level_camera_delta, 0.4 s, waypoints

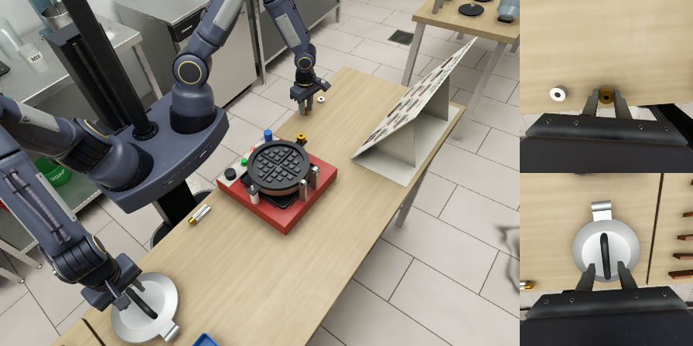R -400 752 252, 0 100 0, -63 0 -78, 41. L 74 829 944, 0 100 0, -77 0 -64, 27. Base. Camera 1692, -9 78 62, 99 12 0

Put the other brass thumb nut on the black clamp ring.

R500500500 L496472491500492500474 B500500500
